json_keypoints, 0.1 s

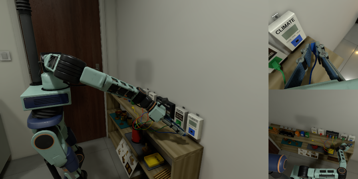R 594 -424 91, 62 -49 -61, -62 -79 1, 14. Base. Camera 113 -924 501, 39 88 -28, 91 -41 0
{"arm": {"points": [519.9, -364.8, 164.9, 604.7, -410.5, 91.3, 583.4, -437.5, 91.5]}, "base": [0.0, 0.0, 0.000]}

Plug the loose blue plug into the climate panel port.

{"arm": {"points": [514.4, -376.9, 167.7, 601.7, -414.8, 94.0, 591.9, -432.3, 94.1]}, "base": [0.2, 0.0, 0.000]}
